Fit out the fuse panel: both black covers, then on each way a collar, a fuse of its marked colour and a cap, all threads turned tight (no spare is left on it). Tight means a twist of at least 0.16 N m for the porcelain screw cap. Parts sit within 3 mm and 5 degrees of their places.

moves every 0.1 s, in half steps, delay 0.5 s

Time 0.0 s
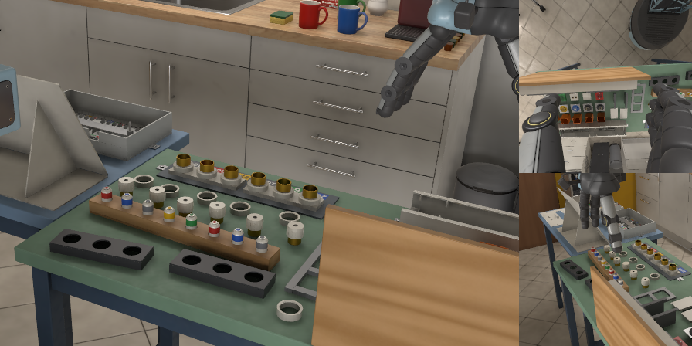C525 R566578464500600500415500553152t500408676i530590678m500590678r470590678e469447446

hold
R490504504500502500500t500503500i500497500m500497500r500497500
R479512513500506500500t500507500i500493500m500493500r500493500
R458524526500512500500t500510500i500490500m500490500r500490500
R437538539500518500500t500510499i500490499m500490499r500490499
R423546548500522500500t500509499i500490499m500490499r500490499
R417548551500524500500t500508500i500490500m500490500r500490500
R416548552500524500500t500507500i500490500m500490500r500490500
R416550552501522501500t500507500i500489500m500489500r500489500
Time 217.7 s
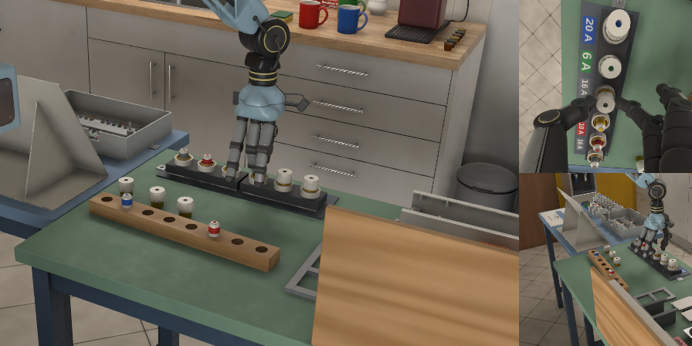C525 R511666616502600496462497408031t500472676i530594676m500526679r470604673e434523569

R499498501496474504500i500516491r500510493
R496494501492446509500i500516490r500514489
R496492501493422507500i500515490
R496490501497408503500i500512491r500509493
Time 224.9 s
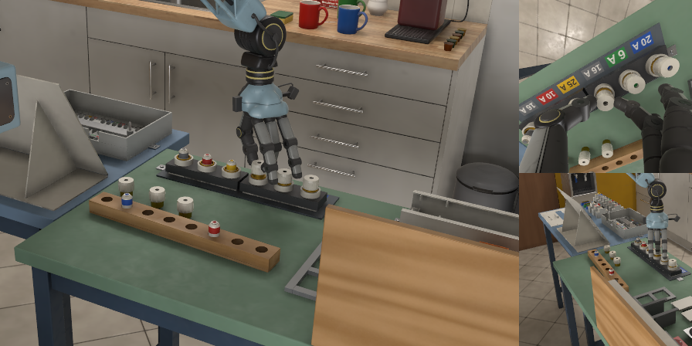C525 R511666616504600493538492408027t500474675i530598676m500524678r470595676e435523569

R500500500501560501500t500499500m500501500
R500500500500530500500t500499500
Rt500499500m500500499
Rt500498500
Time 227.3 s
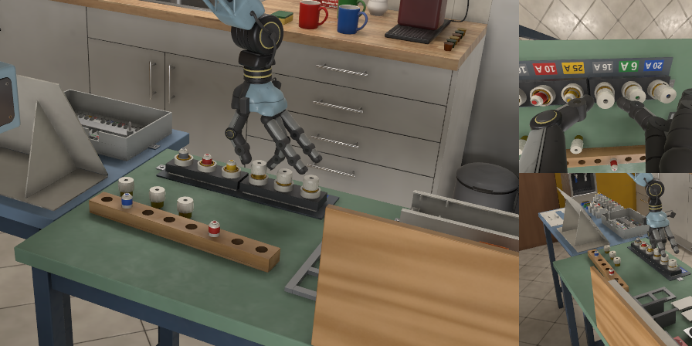C525 R510665616507600497593492465040t500468675i530624657m500531678r470619662e440515566

R503500497501402501500
R501500499501402501500
R501500499500402500500
R501500499500402500500
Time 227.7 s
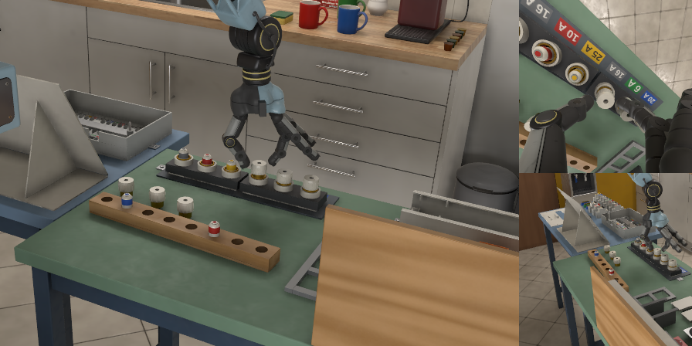C525 R510664616508600502594492534040t500468675i530624657m500531678r470618663e448510560

R503500500500402500500
R504500499499404501500
R501500499500404503500
R500500500501402501500
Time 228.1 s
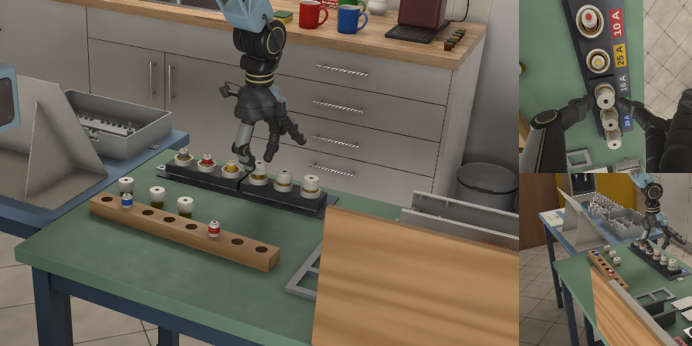C525 R510664615504600507548492587040t500468675i530624657m500531678r470619662e460508551

R503500500501402501500
R501502501500402500500
R501502501500402500500
R500500503500402500500
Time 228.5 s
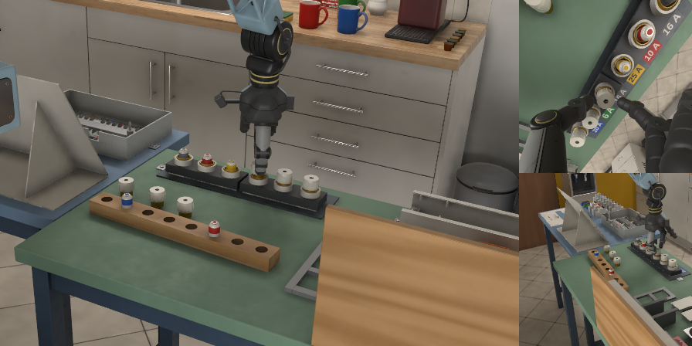C525 R511664615498600507479493597040t500468675i530624657m500531678r470619662e472510542

R501502501500404500500
R500504503500406500500
R499506501500408500500
R497506503500408500500m500498500
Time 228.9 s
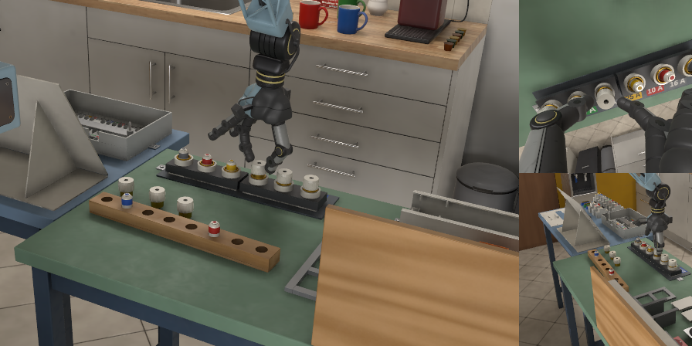C525 R511664616493600504415492551040t500468675i530624657m500531678r470619662e480516536

R499506501500414500500t500504501m500495500
R500506503500426500500t500507501m500495500
R500504503500454500500t500506500m500495500
R500502500500482500500t500506500m500499500
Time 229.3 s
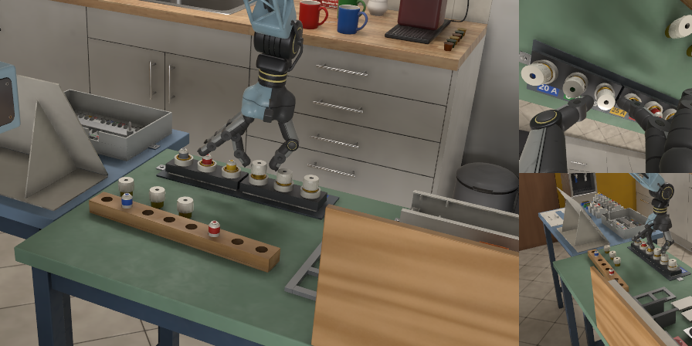C525 R511665616492600500401492494040t500468675i530624657m500531678r470619662e484523533

R500498500t500502499m500497499
Rt500506498i500498502m500490497r500504497
R500500500500502500500t500509496i500494505m500483494r500499500
R500500500500522500500t500511496i500491508m500481493r500495504
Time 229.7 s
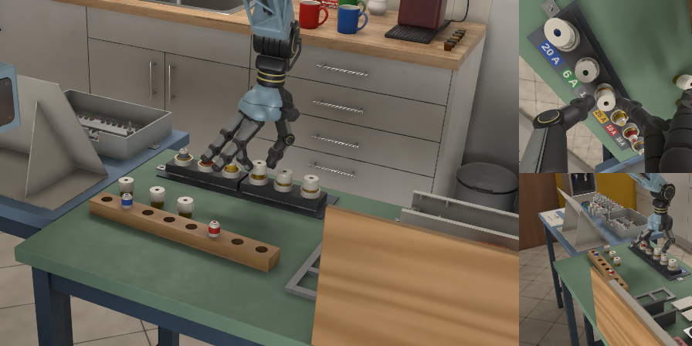C525 R511666616493600495418492444031t500473676i530624657m500527679r470619662e485527532

R500498500500550500500i500492507r500492506
R500498497500574500500t500511497i500492506r500492506
R500498497500588500500i500492506m500482494r500492505
R500498497500594500500r500492505
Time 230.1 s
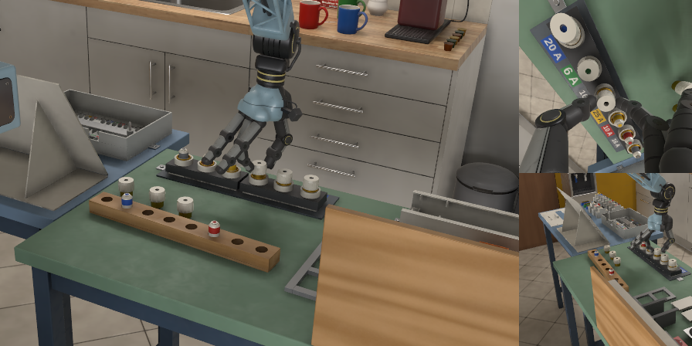C525 R511666616493600496418492444028t500474676i530622659m500526678r470620661e485527532

R500498497500594500500i500498501r500492505
R499498496500594500500r500492505
R499498496500596500500
R499498496500598500500i500497502
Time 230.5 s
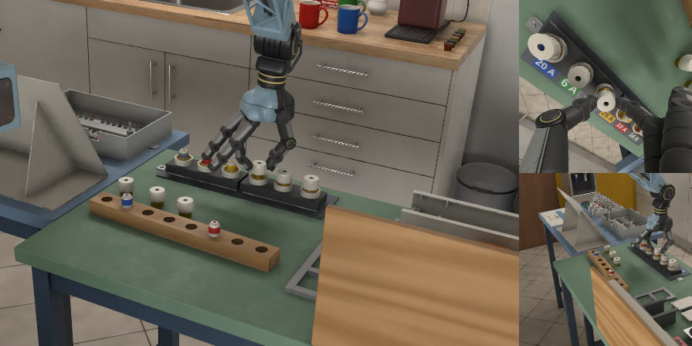C525 R511666616492600499401492489027t500474676i530610669m500525678r470610668e484524533

R497498497500598500500t500511496i500495503
R497498497500598500500
R497498497500598500500i500498501
R496498499500600500500i500498501
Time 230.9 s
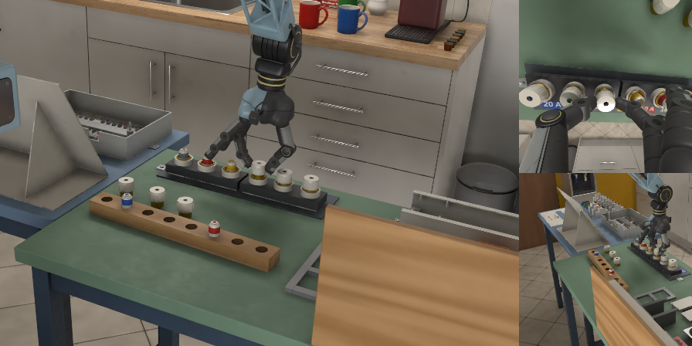C525 R511666616494600505417492555027t500474676i530608670m500525678r470601674e480518536

R496498499500600500500
R496498499500598500500
R496498499500598500500
R497498500500598500500
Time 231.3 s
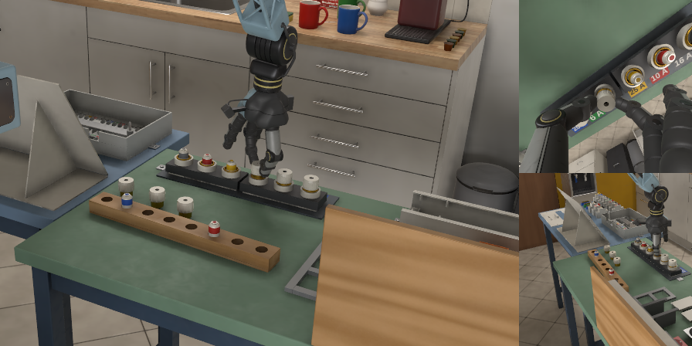C525 R511667615498600508474492596027t500475676i530603673m500525678r470600675e473512542

R497498500500598500500i500498501
R496498501500598500500
R497498503499598501500
R497498503499598501500
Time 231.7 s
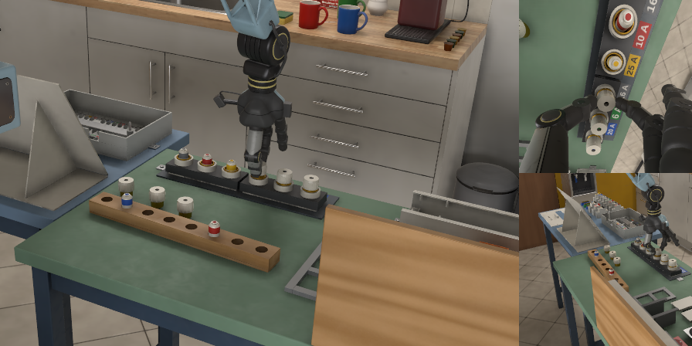C525 R510667615504600508544492589027t500475675i530602674m500525678r470600675e462509550

R499498501500596500500
R499496501499594499500
R500496503499594499500
R500498503500594500500
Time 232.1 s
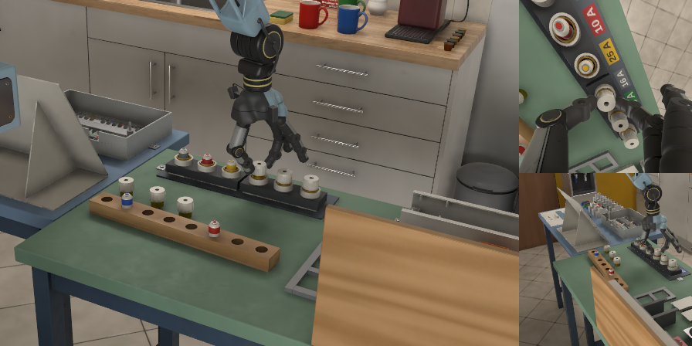C525 R510667615507600503592492538027t500475676i530601674m500525678r470600675e450511559

R500498503500594500500e459532522
R501498501500594500500
R501496501500594500500e469534517
R501498501500594500500
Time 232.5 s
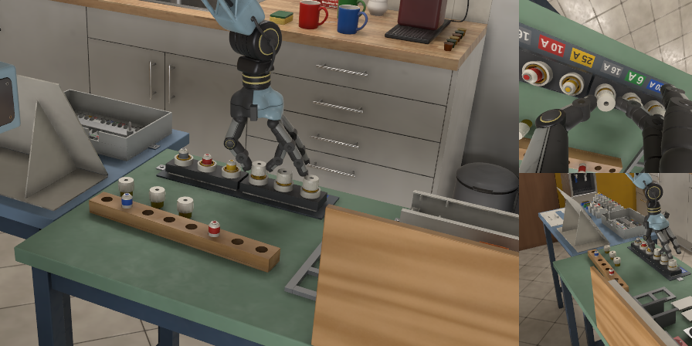C525 R510667616507600497595492469027t500474676i530600674m500525678r470600675e440517566

R501498501500594500500
R501498499500594500500
R501498499500594500500e478536512
R501498499500592500500t500507498i500499500m500488497e463552518
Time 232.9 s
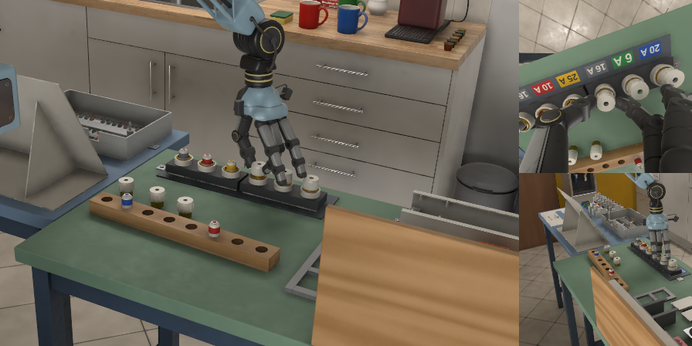C525 R510667616503600493546492412027t500474676i530600674m500525678r470600675e434524570

R501496499500582500500t500502499i500499500m500497499
R501498499501564499500t500499500i500501500m500501500e490516504
R501498499501534499500i500501500
R499500499500510500500t500499500m500501500
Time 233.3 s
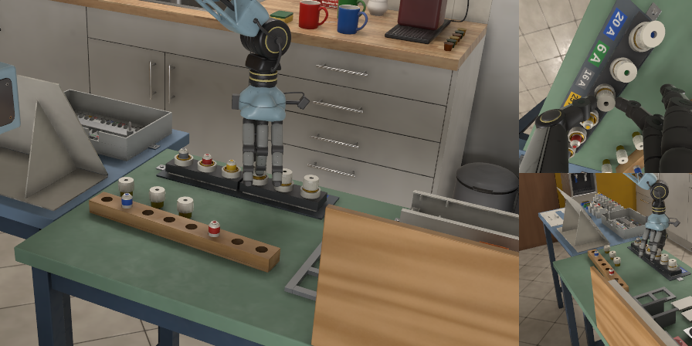C525 R511667616498600492479492403027t500474676i530600674m500525678r470600675e430531572

Rt500499500
R501500499t500496500m500504500
Rt500495500
Ri500503498r500503498
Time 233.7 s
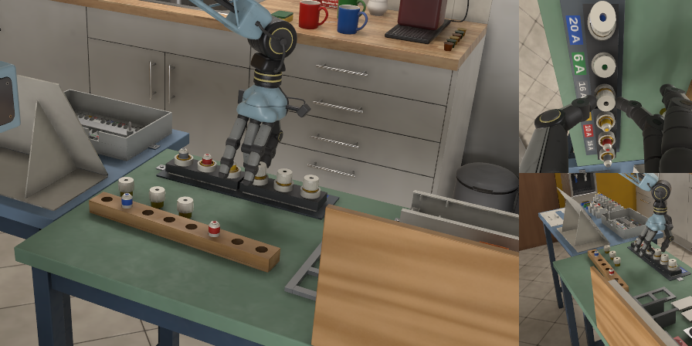C525 R511667616496600493444492417031t500472676i530601674m500527678r470600675e427536574

Rt500498500i500512492m500501500r500513491
R499498499500480500500i500514491r500515491
R500494497500452500500i500515490r500516489
R500490497500428500500i500513490r500513490e515464493
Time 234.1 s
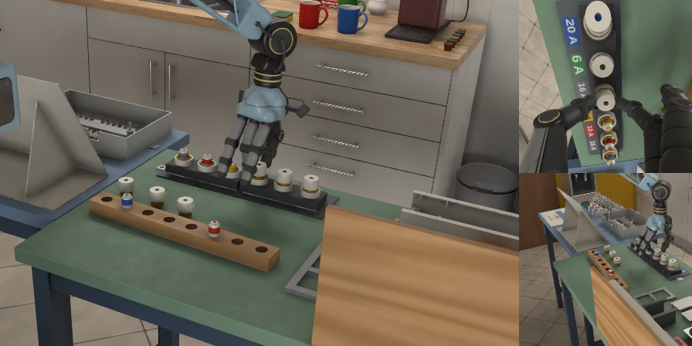C525 R511667616496600493445492417037t500470676i530600674m500530678r470600675e427536573

R500488500500416500500i500510492r500509492e531448485
R499488501500410500500r500506495e527446484
R497492500500408500500i500505496e514458488
R497496500500408500500e508468491
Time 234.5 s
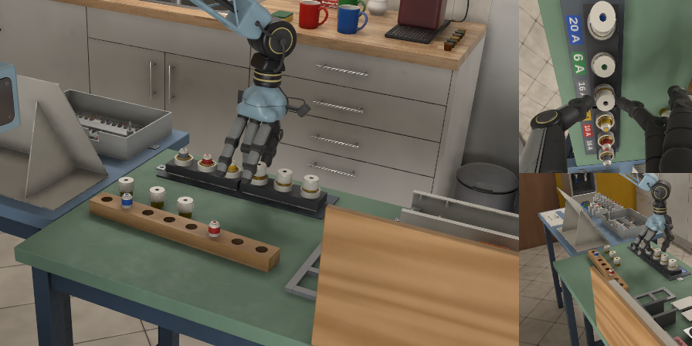C525 R511666615497600492465492407040t500468676i530617664m500531678r470617664e427535573

R500498500500408500500
R500500497500408500500i500502498
R499500499501408499500
R499500499501408499500
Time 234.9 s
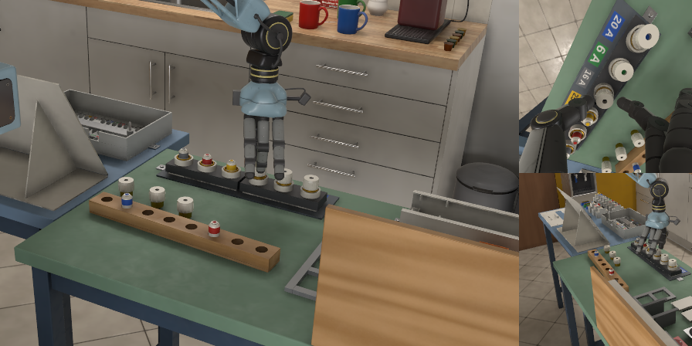C525 R510664616502600493530492405040t500468676i530623658m500531678r470625657e432525571

R499498499500408500500
R501500496499408499500
R500500497500406500500
R500500497500404500500
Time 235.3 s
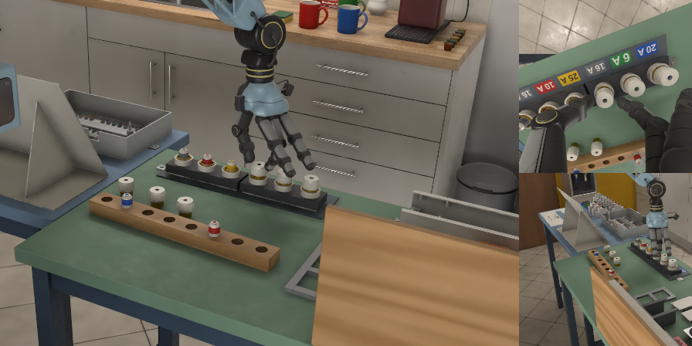C525 R510665615506600495578492438040t500468676i530623659m500531678r470624657e435519568

R501498499500404500500
R501498499500404500500
R500500497500404500500
R503500497500402500500
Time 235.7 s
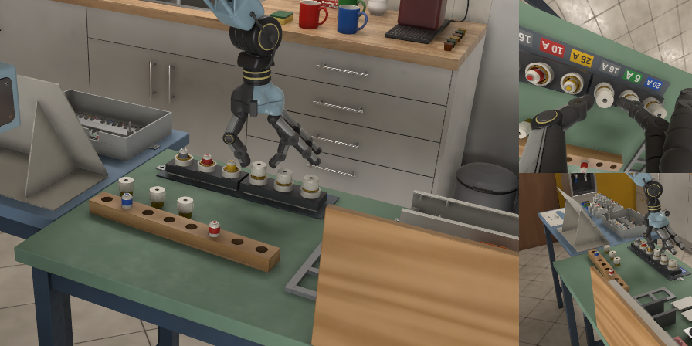C525 R510665615508600501599492510040t500468676i530623659m500531678r470624657e443512563

R503500497500400500500
R503500500499400501500
R503500500499400501500
R501500499501400501500
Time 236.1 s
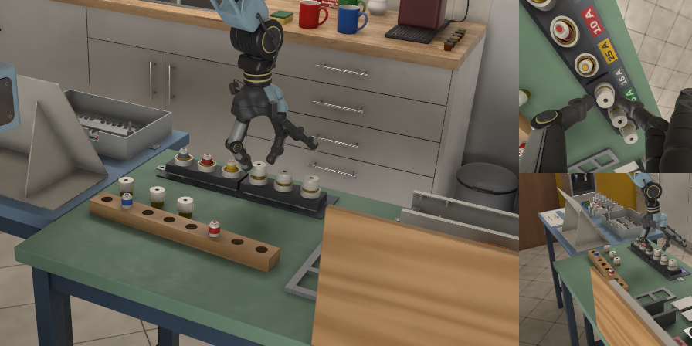C525 R510664615506600505575492566040t500468676i530623659m500531678r470624657e453508556

R501500499501400501500
R503500500500402500500
R501500501500402500500e539526471
R499502501499402501500
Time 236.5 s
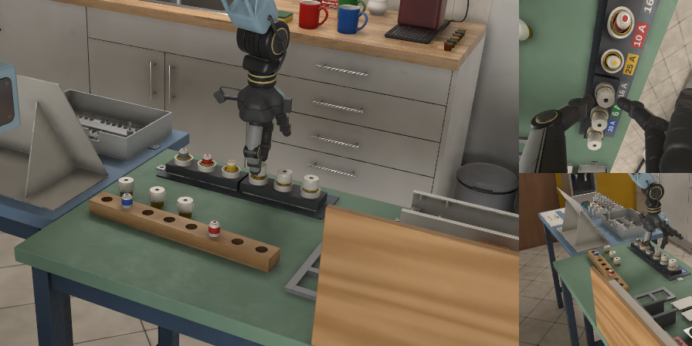C525 R511664615501600507502493600040t500468676i530623659m500531678r470624657e466509547

R501504501500402500500
R501504501501404501500
R500508503501404501500
R501508501500406500500t500501500i500502498m500498500
